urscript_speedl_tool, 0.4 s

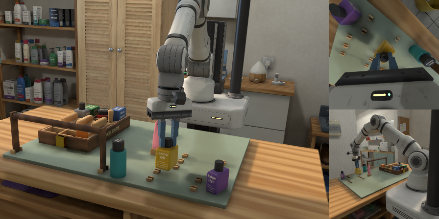R 24 331 853, 0 100 0, -94 0 -34, 22. Base. Camera 440, 1 27 96, 100 -5 0

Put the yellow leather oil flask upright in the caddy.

speedl(in_tool([-0.162, 0.148, -0.084, 0.00, 0.01, 0.91]), a=5)
rq_move(213)
set_base([0.000, 0.000, 0.000])
